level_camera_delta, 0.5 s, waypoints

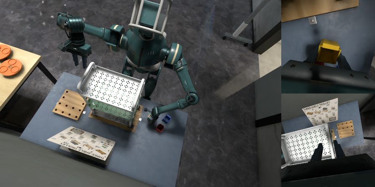R -252 655 451, -9 94 -32, -95 2 30, 36. L 235 1282 334, -1 100 0, 65 0 76, 55. Base. Camera 1949, 9 91 41, 99 -10 0

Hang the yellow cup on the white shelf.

R500500500500500500500 L500464500500500500490
